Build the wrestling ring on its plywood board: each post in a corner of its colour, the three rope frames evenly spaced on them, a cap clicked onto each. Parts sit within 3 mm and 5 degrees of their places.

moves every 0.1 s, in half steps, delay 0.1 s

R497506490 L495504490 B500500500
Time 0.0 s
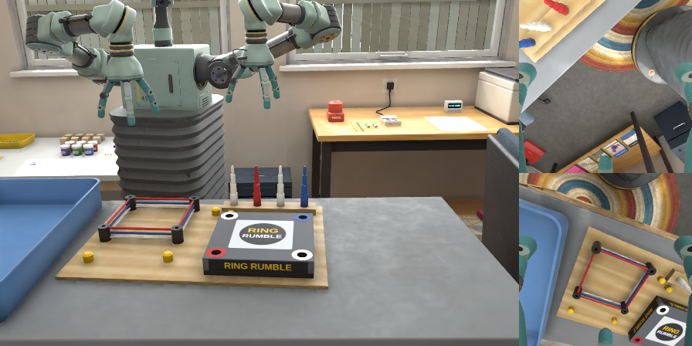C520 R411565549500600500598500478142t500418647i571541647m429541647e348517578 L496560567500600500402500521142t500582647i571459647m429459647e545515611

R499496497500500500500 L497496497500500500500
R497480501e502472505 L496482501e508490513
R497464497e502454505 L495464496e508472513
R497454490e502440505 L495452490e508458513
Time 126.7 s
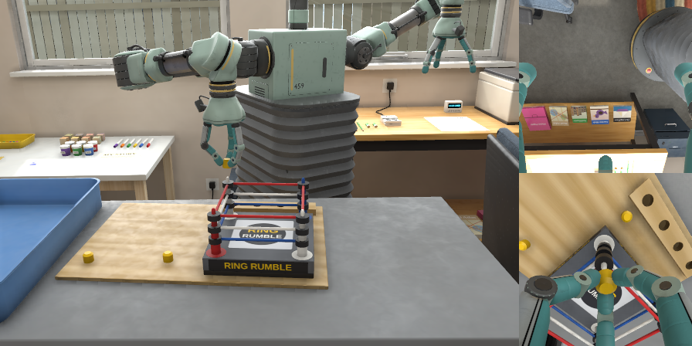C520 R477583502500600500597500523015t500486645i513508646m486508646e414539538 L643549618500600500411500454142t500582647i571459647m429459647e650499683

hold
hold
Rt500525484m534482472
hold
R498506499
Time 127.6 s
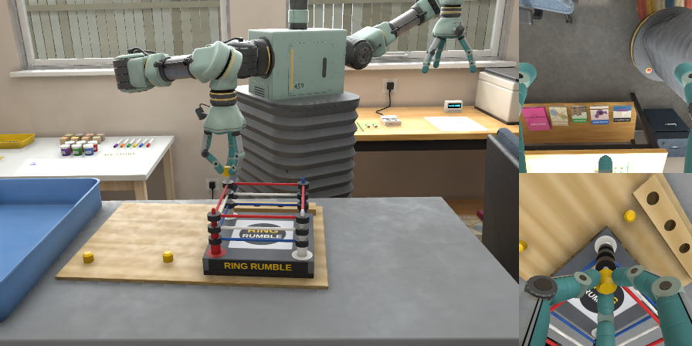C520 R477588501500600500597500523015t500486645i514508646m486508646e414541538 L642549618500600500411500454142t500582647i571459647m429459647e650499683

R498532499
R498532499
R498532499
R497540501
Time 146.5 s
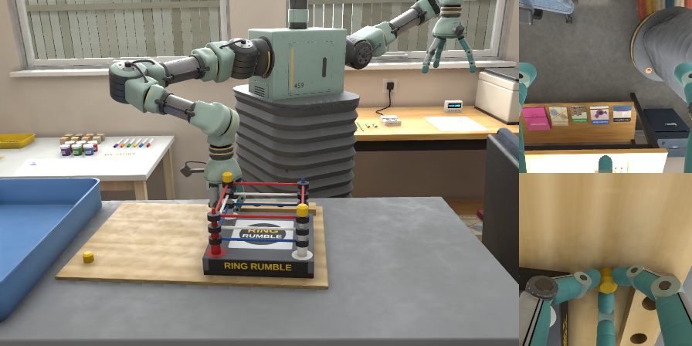C520 R473623518500600500547500588015t500486645i514508646m487508646e407548545 L642549618500600500411500454142t500582647i571459647m429459647e650499683

R496420499
R496398499
R501382498
R508380496i465481470
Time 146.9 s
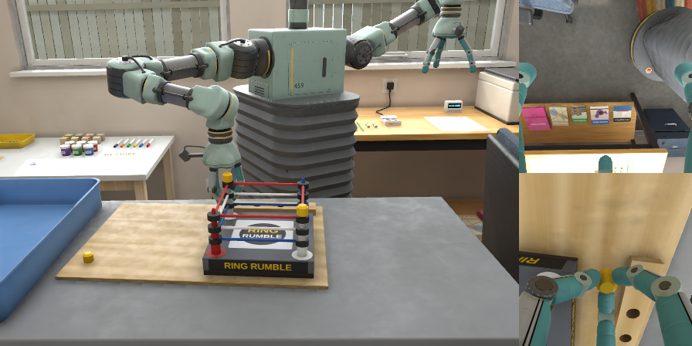C520 R473610517500600499548500588015t500486645i514508646m487508646e406544547 L642549618500600500411500454142t500582647i571459647m429459647e650499683

R526390486502506501500e547476445 Le507532524
R548406477502514501500
R575434467502526501500
R593458459500536500500
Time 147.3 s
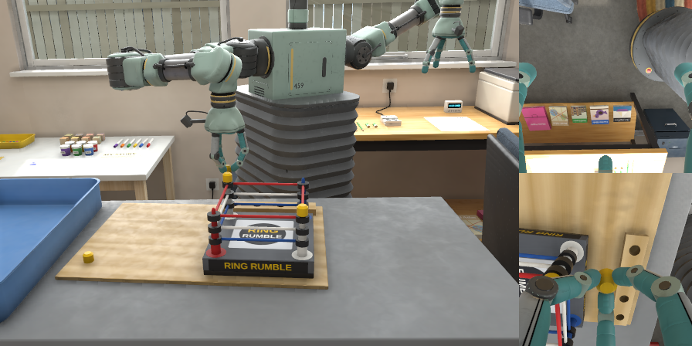C520 R477589516500600500551500586015t500486645i514508646m487508646e409540543 L642549618500600500411500454142t500582647i571459647m429459647e650499683

R608480453501540498500
R613490449501540498500
R617496450500540500500
R615496451500540500500
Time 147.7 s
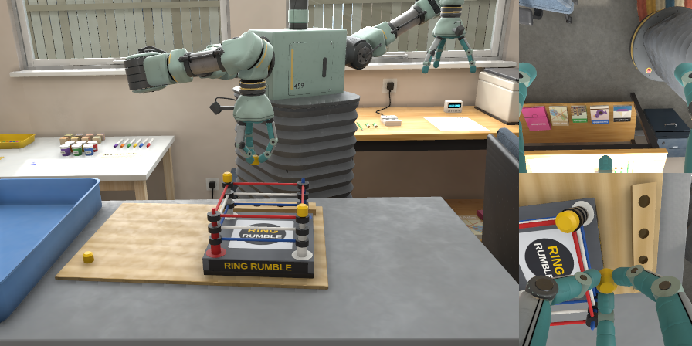C520 R496583507500600500569500572015t500486645i514508646m487508646e425540529 L643549618500600500411500454142t500582647i571459647m429459647e650498683

R605498456500538500500
R590500462501534498500
R562514473498522499500
R536526483
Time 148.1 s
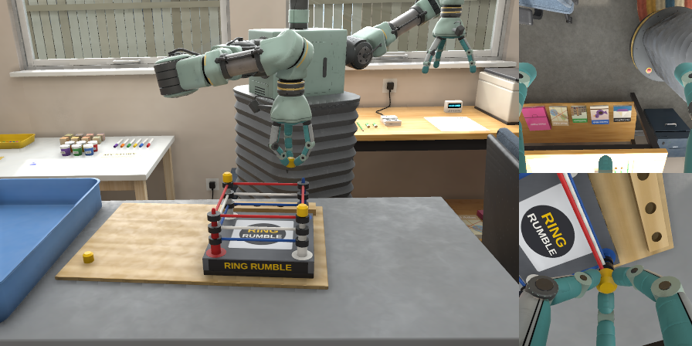C520 R516582499500600501585500553015t500486645i514508646m487508646e445540518 L643549618500600500411500454142t500582647i571459647m429459647e650498683

R513526492
hold
R496504499501500498500
hold
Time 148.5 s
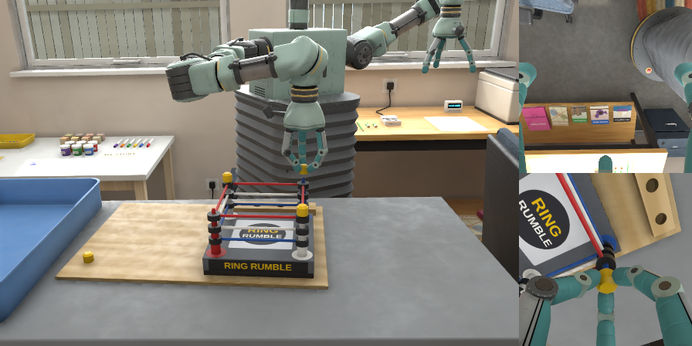C520 R521585497500600500587500549015t500486645i514508646m487508646e450542517 L642549618500600500411500454142t500582647i571459647m429459647e650498683

hold
R498504499
hold
R498508499t500525484i465482470
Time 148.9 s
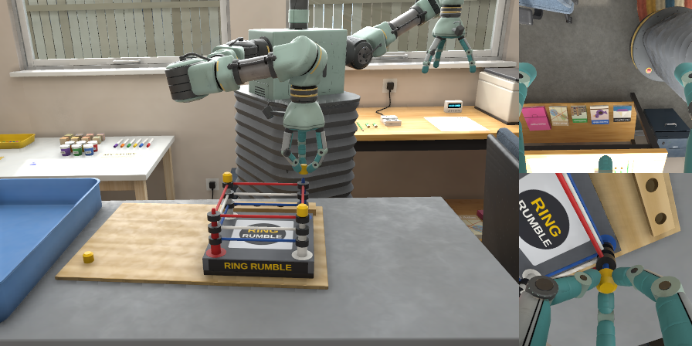C520 R521585497500600500587500549015t500486645i514508646m487508646e450542517 L642549618500600500411500454142t500582647i571459647m429459647e650498683

R498518499
R498526499
R497532501
R497532501
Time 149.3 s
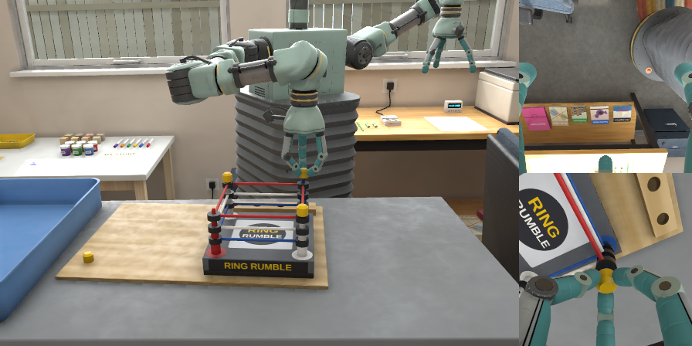C520 R521588497500600500587500549015t500486645i514508646m486508646e450544517 L642549618500600500411500454142t500582647i571459647m429459647e650498683

R496532501
R496530499m535481469
R496536501
R496540501t500527482i467480472m534480471
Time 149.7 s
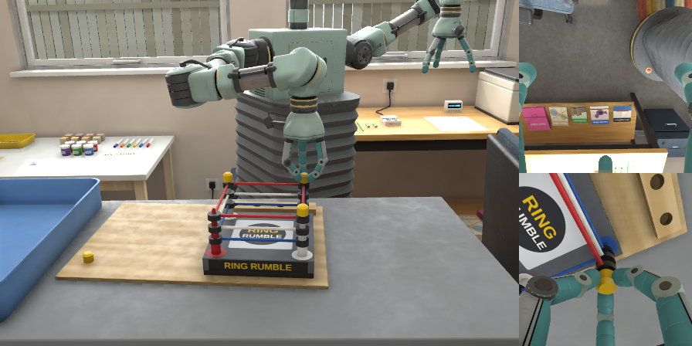C520 R521591497501600499587500549015t500486645i514508645m486508646e450546517 L642548618500600500411499454142t500582647i571459647m429459647e650498683

hold
R494530498
R494516498
R494504500
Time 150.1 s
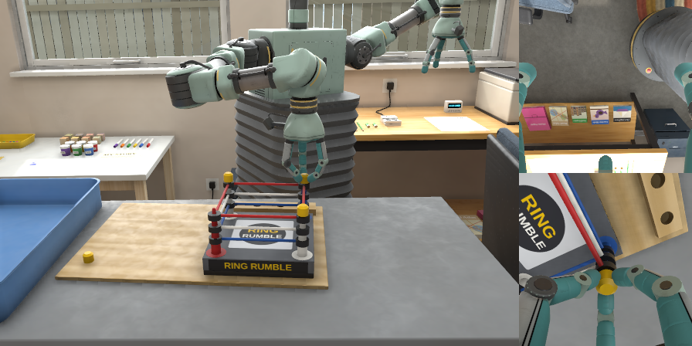C520 R522591497501600499587499549015t500486645i514508645m487508645e450547517 L642549618500600500411499454142t500582647i571459647m429459647e650498683

R496492501
R495488502
hold
hold
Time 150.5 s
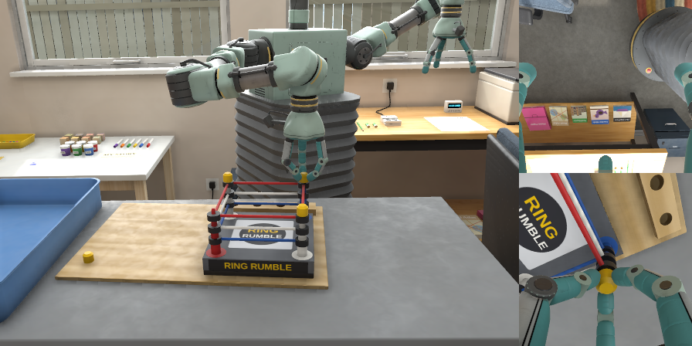C520 R521590496500600500587500549015t500486645i514508645m487508645e450545517 L642549618500600500411500454142t500582647i571459647m429459647e650498683

hold
hold
hold
hold
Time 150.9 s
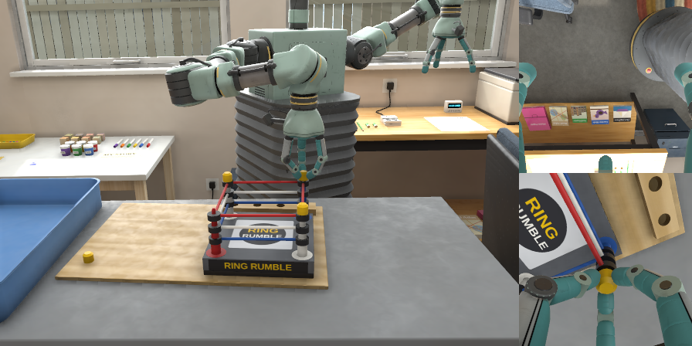C520 R521590497500600500587500549015t500486645i514508645m487508645e450545517 L642549618500600500411500454142t500582647i571459647m429459647e650498683

R498500499
hold
R497500501
hold
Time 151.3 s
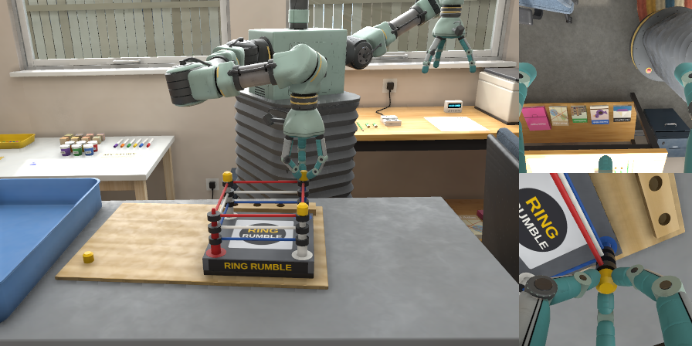C520 R521589497500600500587500549015t500486645i514507645m487508645e450544517 L642549618500600500411500454142t500582647i571459647m429459647e650498683

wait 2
R496508501
R496514501t500521488i473485481m527484481
R497514501t500507497i490494495m510494495
R498508499t500499500i501500500m499500500
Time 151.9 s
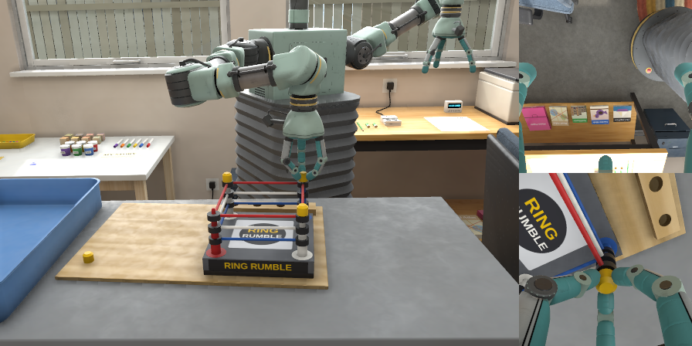C520 R521590497500600500587500549015t500485645i514508645m487508646e450545517 L642549618500600500411500454142t500582647i571459647m429459647e650498683

R498504499t500498500i501501500m498501500
Rt500498499i502502499m498501499
Rt500498499m498501499
Ri502501500
hold
